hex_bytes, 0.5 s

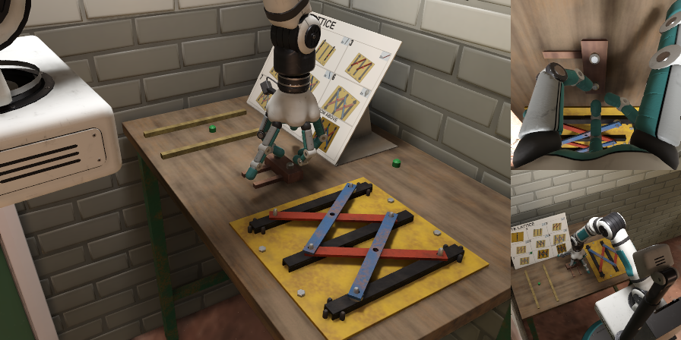R 70 467 823, 0 100 0, 91 0 -42, 27, tips 0 -22 133, 113 -36 129, 13 18 132, -13 17 133, -113 -36 129. Base. Camera 512, 0 52 86, 100 0 0

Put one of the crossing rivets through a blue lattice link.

7EE8008C2800800800D3C800800800800800800800800800800800800800800800800800800
